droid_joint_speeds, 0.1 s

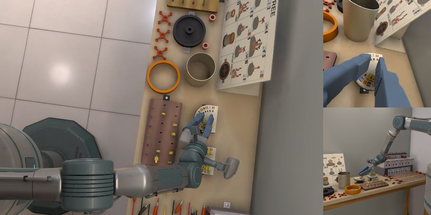R joints -8 70 79 91 46 29, 716 277 81, 27 76 -59, 96 -22 15, 16. Torso joints 381. Base. Camera 559 135 1301, 0 13 -99, 99 13 1

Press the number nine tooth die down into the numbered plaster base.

[0.01, 0.07, -0.07, -0.01, 0.00, 0.00, 0.82, -0.001, 0.000, 0.000, 0.00]
